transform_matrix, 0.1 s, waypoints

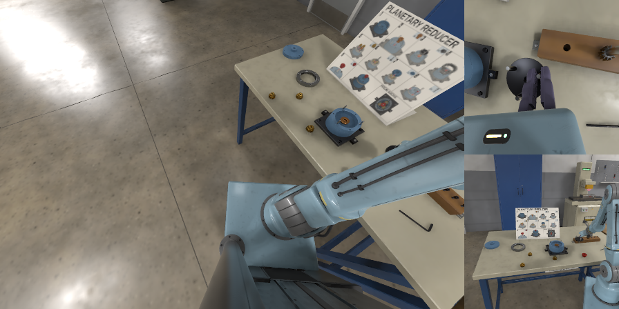R 258 -411 955, 53 -40 -75, -60 -80 0, 7. Camera 1 189 1429, 43 3 -90, 6 -100 0
matrix: 0.597 -0.599 0.533 0.258 -0.448 -0.800 -0.398 -0.411 0.665 -0.001 -0.747 0.955; gripper: 0.007

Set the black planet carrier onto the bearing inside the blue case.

matrix: 0.732 -0.210 0.648 0.337 -0.160 -0.978 -0.135 -0.361 0.662 -0.005 -0.750 0.974; gripper: 0.000
